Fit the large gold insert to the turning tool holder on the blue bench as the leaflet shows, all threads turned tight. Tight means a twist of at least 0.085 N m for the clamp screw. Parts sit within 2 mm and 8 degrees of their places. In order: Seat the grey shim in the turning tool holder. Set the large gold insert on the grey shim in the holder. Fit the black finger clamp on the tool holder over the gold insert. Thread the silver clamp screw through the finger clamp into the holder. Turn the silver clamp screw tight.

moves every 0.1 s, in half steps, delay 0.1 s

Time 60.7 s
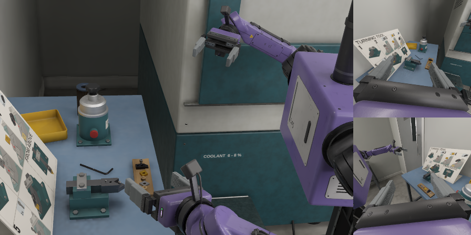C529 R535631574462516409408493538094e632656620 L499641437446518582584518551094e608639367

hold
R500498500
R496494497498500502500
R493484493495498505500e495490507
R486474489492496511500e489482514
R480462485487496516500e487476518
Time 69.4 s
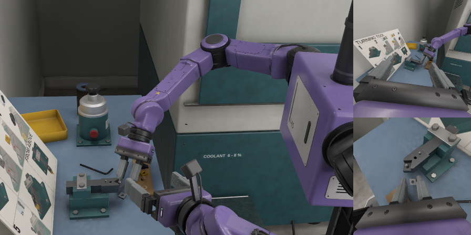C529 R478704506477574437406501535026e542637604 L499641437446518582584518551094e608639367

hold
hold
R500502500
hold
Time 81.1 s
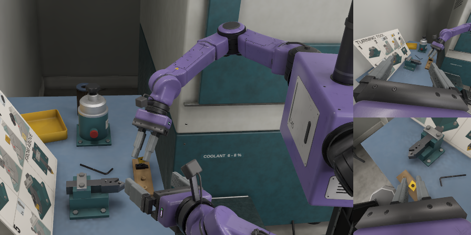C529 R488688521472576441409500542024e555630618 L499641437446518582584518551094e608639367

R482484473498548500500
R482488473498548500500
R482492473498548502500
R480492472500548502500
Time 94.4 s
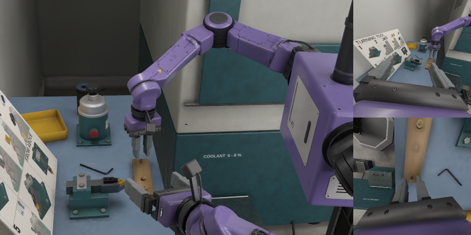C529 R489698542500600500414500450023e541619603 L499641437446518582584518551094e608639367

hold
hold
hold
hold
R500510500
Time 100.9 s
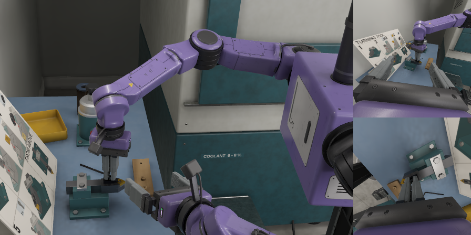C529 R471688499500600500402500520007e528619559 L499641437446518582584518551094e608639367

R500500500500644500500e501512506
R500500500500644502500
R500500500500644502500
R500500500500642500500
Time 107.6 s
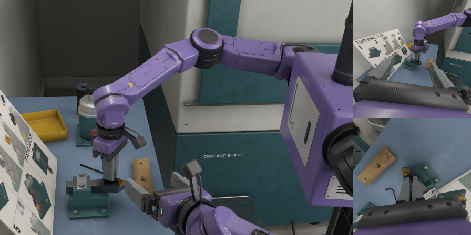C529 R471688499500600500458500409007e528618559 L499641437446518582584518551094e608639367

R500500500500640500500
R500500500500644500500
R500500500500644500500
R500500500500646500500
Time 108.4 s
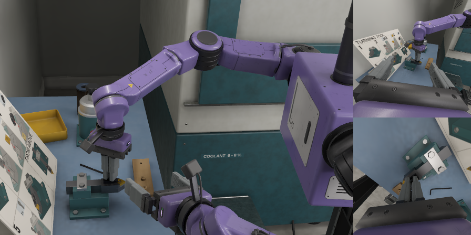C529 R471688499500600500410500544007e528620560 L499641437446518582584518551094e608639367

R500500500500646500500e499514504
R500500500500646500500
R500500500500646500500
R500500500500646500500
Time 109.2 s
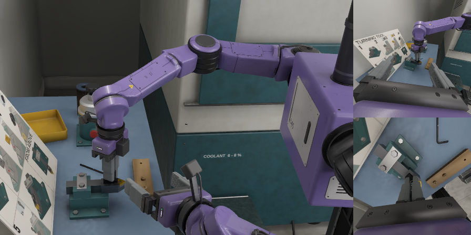C529 R471688499500600500552500585007e528623560 L499641437446518582584518551094e608639367

R500500500500646500500
R500500500500646500500
R500500500500646500500
R500500500500644500500
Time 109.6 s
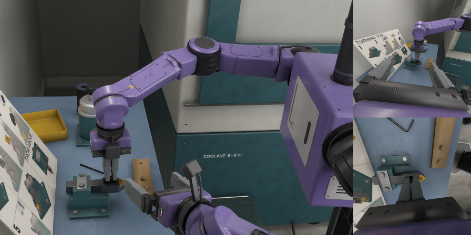C529 R471688499500600500598500519007e527625561 L499641437446518582584518551094e608639367

R500500500500636500500
R500500500500622500500
R500500500500584500500
R500500500500546500500
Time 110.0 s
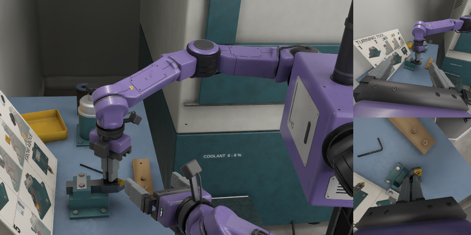C529 R471688499500600500583500444007e527626561 L499641437446518582584518551094e608639367

hold
hold
hold
hold
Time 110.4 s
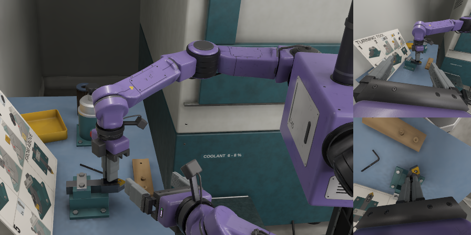C529 R471688499500600500570500428007e527627561 L499641437446518582584518551094e608639367

R500500500500500500510
R500500500500500500508
hold
hold
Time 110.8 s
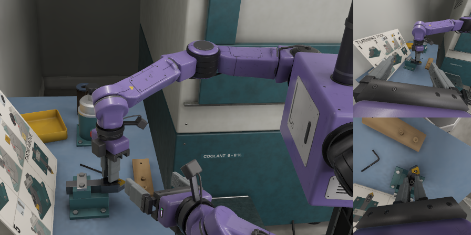C529 R471688499501600500570500428015e527627561 L499641437446518582584518551094e608639367

R500500500500480500500
R502500500500448500500
R500500500500410500500
R500500500500382500500
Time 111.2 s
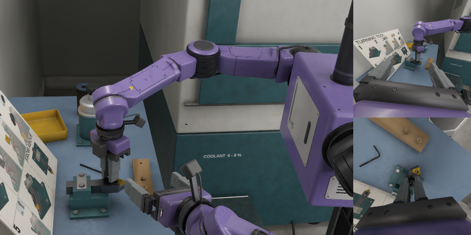C529 R471688499500600500580500441015e527627561 L499641437446518582584518551094e608639367

R500500502500366500500
R502500502500358500500
R502498500500356500500
R500498500500354500500
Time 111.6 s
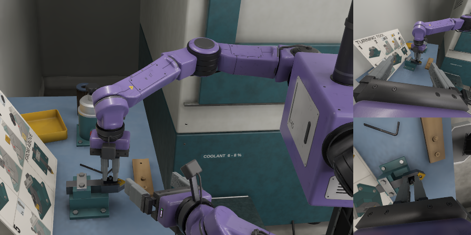C529 R471688499500600500599500512015e527625561 L499641437446518582584518551094e608639367

R500498500500354500500
R500500500500354500500
R500500500500354500500
R500500500500354500500
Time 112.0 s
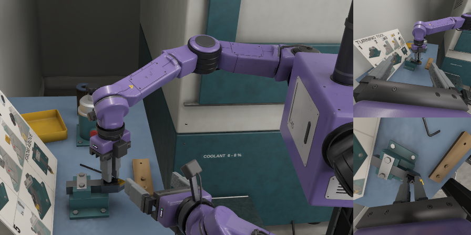C529 R471688499500600500558500581015e528623560 L499641437446518582584518551094e608639367

R500500500500354500500
R500500500500354500500
R500500500500354500500
R500498500500354500500
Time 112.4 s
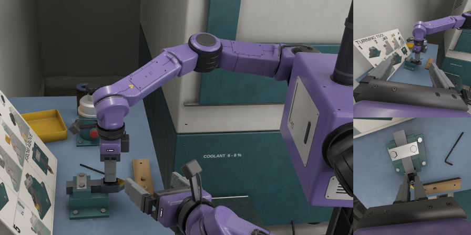C529 R471688499500600500479500598015e528621560 L499641437446518582584518551094e608639367

R500498500500354500500
R500498502500354500500
R500500500500354500500
R500500500500354500500
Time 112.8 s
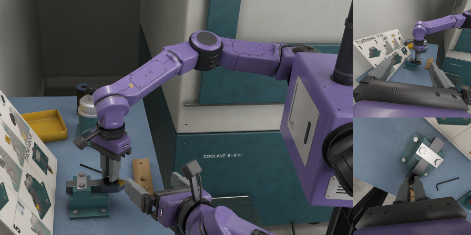C529 R471688499500600500413500550015e528620560 L499641437446518582584518551094e608639367

R500500500500354500500
R500498500500354500500
R500498500500354500500
R500500500500354500500
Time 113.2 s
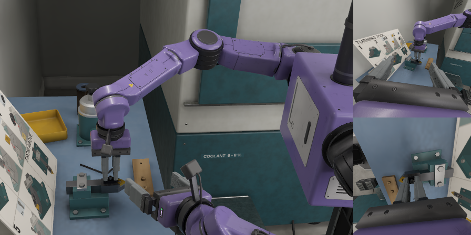C529 R471688499500600500405499469015e528619560 L499641437446518582584518551094e608639367

R502500500500358500500
R500500502502368500500
R500500502502396500500
R500500500500436500500
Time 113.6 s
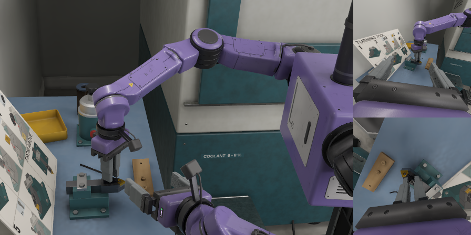C529 R471688499500600500455500411015e528618560 L499641437446518582584518551094e608639367

hold
hold
hold
hold
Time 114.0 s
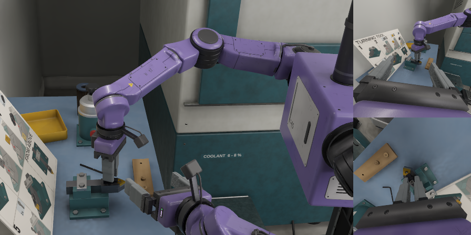C529 R471688499500600499473499404015e528618559 L499641437446518582584518551094e608639367

R500500500500500500484
hold
hold
hold
R500500500500506500500
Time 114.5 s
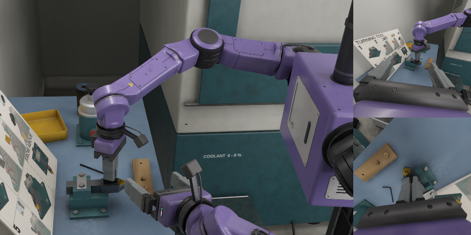C529 R471688499500600500473499404007e528618559 L499641437446518582584518551094e608639367

R500500500500536500500
R500500500500570500500
R500500500500606500500
R500500500500628500500
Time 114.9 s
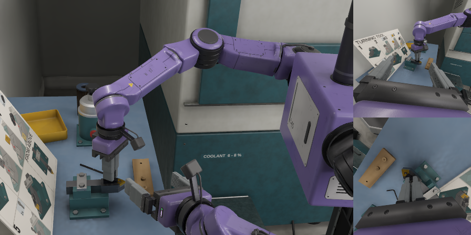C529 R471688499500600500451500413007e528618559 L499641437446518582584518551094e608639367

R500500500500640500500
R500500500500644500500
R500500500500644500500
R500500500500646500500
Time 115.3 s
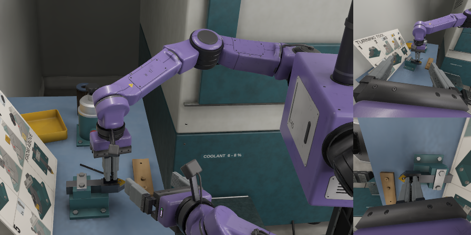C529 R471688499500600500404500473007e528619559 L499641437446518582584518551094e608639367

R500500500500646500500
R500500500500646500500
R500500500500646500500
R500500500500646500500
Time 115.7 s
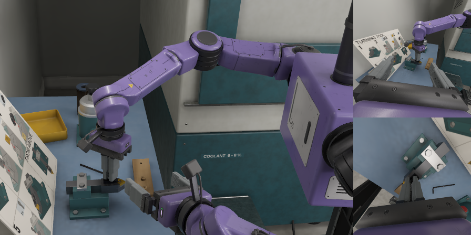C529 R471688499500600500415500553007e528620560 L499641437446518582584518551094e608639367

R500500500500646502500
R500500500500646502500
R500500500500646502500
R500500500500646500500e499516504
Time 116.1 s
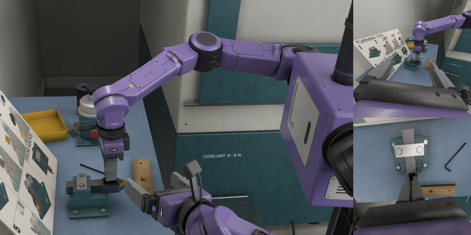C529 R471688499500600500482500598007e528621560 L499641437446518582584518551094e608639367

R500500500500646500500
R500500500500646500500
R500500500500646500500
R500500500500646500500
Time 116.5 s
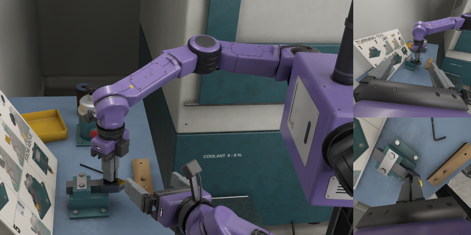C529 R471688499500600500561500579007e528623560 L499641437446518582584518551094e608639367

R500500500500646500500
R500500500500646500500
R500500500500646500500
R500500500500644500500
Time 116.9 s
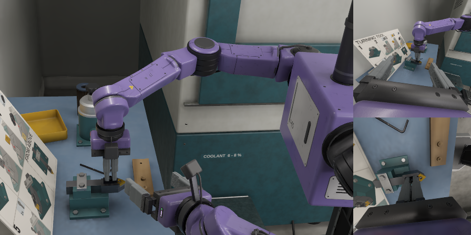C529 R471688499500600500600500508007e527625561 L499641437446518582584518551094e608639367

R500500500500636500500
R500500500500622500500
R500500500500584500500
R500500500500546500500
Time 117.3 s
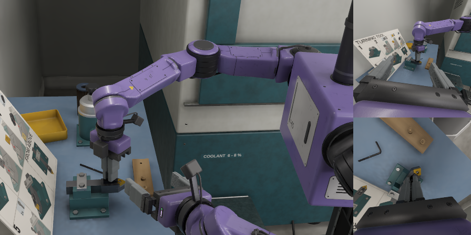C529 R471688499500600500578500438007e527627561 L499641437446518582584518551094e608639367

hold
hold
hold
hold
R500500500500500500510
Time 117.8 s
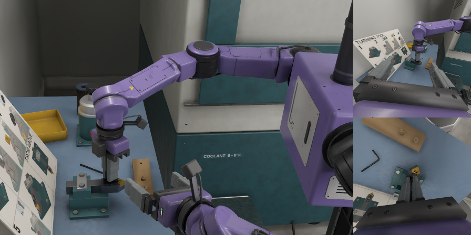C529 R471688499501600500570500428007e527627561 L499641437446518582584518551094e608639367

R500500500500500500508
hold
hold
R500500500500482500500
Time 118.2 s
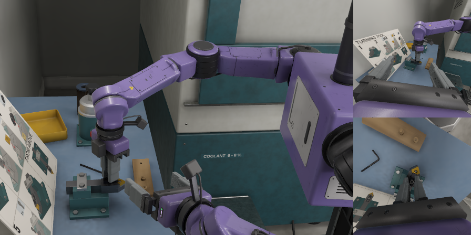C529 R471688499501600500570500428015e527627561 L499641437446518582584518551094e608639367

R500500500500448500500
R500500500500410500500
R500498500500382500500
R502498500500366500500
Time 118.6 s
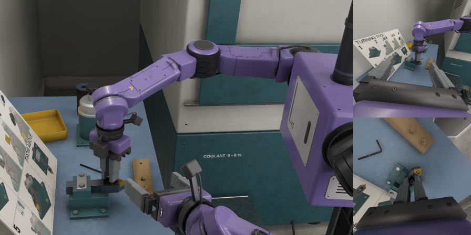C529 R471688499500600500589500454015e527627561 L499641437446518582584518551094e608639367

R502500502500358500500
R500500500500354500500
R500500502500354500500
R500500500500354500500
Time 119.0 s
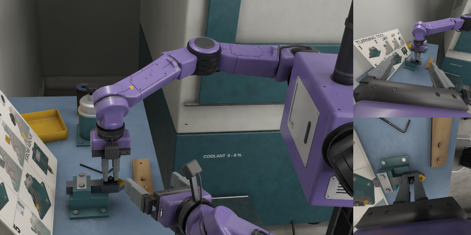C529 R471688499500600500595500532015e527624561 L499641437446518582584518551094e608639367

R500500500500354500500
R500500500500354500500
R500498500500354500500
R500500500500354500500
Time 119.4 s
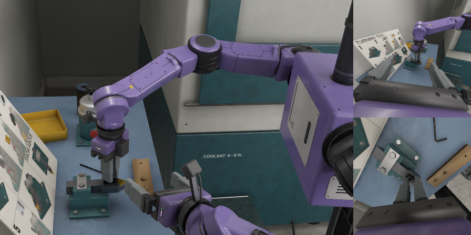C529 R471688499500600500540500592015e528623560 L499641437446518582584518551094e608639367

R500500500500354500500
R500500500500354500500
R500498500500354500500
R500498500500354500500
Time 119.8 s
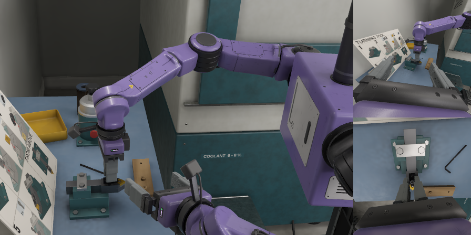C529 R471688499500600500459500591015e528621560 L499641437446518582584518551094e608639367

R500500502500354500500
R500500500500354500500
R500500500500354500500
R500500500500354500500
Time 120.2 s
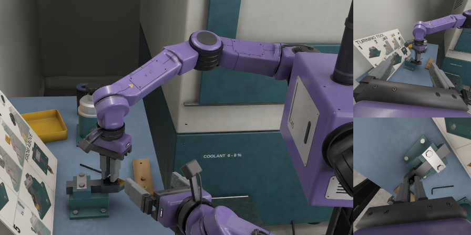C529 R471688499500600500405500531015e528620560 L499641437446518582584518551094e608639367

R500500500500354500500
R500500500500354500500
R500500500500354500500
R502500500500358500500
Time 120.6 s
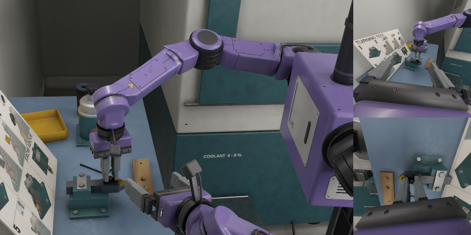C529 R471688499500600500413499450015e528619560 L499641437446518582584518551094e608639367

R502500502502368500500
R500500502502396500500
R500500500500436500500
hold
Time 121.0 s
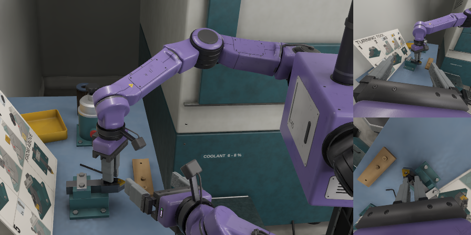C529 R471688499500600500466500406015e528618559 L499641437446518582584518551094e608639367

hold
hold
hold
R500498502500500500485
hold
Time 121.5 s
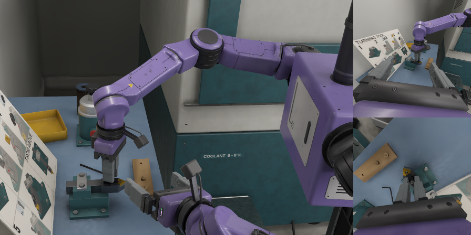C529 R471688499500600499473499404015e528618559 L499641437446518582584518551094e608639367

R500500500
hold
R500500500500506500500
R500500500500536500500
R500500500500570500500
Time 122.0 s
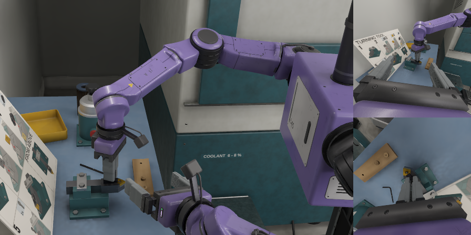C529 R471688499500600500473500404007e528618559 L499641437446518582584518551094e608639367

R500500500500606500500
R500500500500628500500
R500500500500640500500
R500500500500644500500
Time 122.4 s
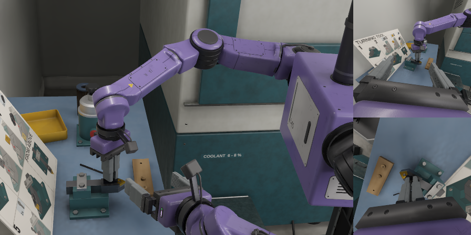C529 R471688499500600500430500429007e528618560 L499641437446518582584518551094e608639367

R500500500500646500500
R500500500500646500500
R500500500500646500500
R500500500500646500500
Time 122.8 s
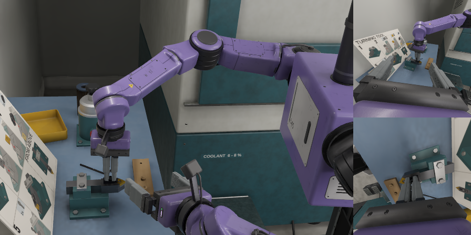C529 R471688499500600500400500504007e528619560 L499641437446518582584518551094e608639367

R500500500500646500500
R500500500500646500500
R500500500500646500500
R500500500500646500500
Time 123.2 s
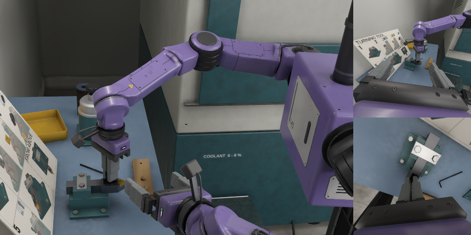C529 R471689499500600500436500576007e528620560 L499641437446518582584518551094e608639367

R500500500500646500500
R500500500500646500500
R500500500500646500500
R500500500500646500500
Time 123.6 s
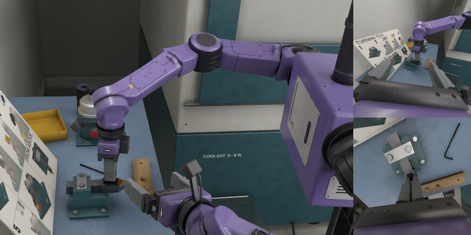C529 R471689499500600500513500599007e528621560 L499641437446518582584518551094e608639367

R500500500500646502500e497516504
R500500500500646502500
R500500500500646500500
R500500500500646500500
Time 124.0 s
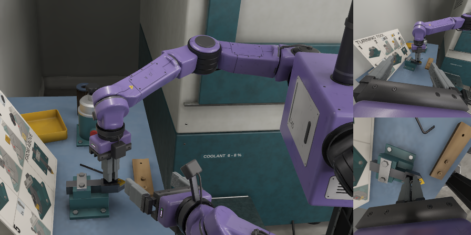C529 R471689499500600500582500557007e528624561 L499641437446518582584518551094e608639367

R500500500500646500500
R500500500500644500500
R500500500500636500500
R500500500500622500500
